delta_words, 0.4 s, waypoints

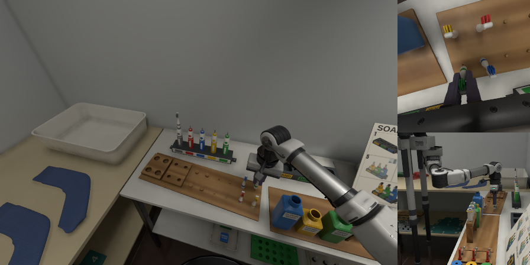R 227 556 364, 0 100 0, -94 0 35, 10. Base. Camera 1427, 0 65 76, 100 0 0

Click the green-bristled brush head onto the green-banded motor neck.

R left 35 up 116 away 84 ccw 2 close 10 B500500500
